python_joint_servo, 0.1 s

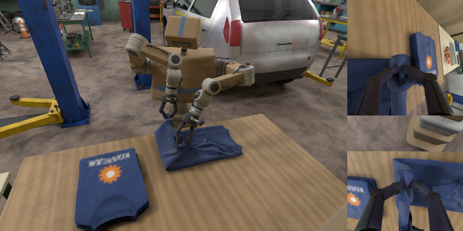R joints 136 -1 -112 99 -70 35 81, 370 -91 941, 9 -12 -99, -26 95 -14, 1, tips 0 -6 143, 0 11 143. L joints 109 9 -102 84 -44 -13 -79, 567 -31 941, 57 -47 -67, 20 -72 67, 3, tips 0 2 144, 0 -17 144. Torso joints 388. Base. Camera 1226 -66 1574, -81 1 -59, 0 100 2
right.servo_j([2.374, -0.025, -1.954, 1.722, -1.215, 0.605, 1.413])
right.gripper.move(0.001)
right.move_thumb(0.000, -0.006, 0.143)
right.move_index(0.000, 0.011, 0.143)
left.servo_j([1.901, 0.150, -1.781, 1.458, -0.765, -0.223, -1.375])
left.gripper.move(0.003)
left.move_thumb(0.000, 0.002, 0.144)
left.move_index(0.000, -0.017, 0.144)
torso.move(0.388)
base.move(0.000, 0.000, 0.000)

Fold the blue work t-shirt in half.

right.servo_j([2.374, -0.025, -1.955, 1.722, -1.215, 0.605, 1.412])
right.gripper.move(0.000)
right.move_thumb(0.000, 0.017, 0.129)
right.move_index(0.000, -0.022, 0.123)
left.servo_j([1.901, 0.149, -1.781, 1.457, -0.764, -0.223, -1.376])
left.gripper.move(0.000)
left.move_thumb(0.000, -0.022, 0.128)
left.move_index(0.000, 0.017, 0.125)
base.move(-0.016, 0.054, 0.000)
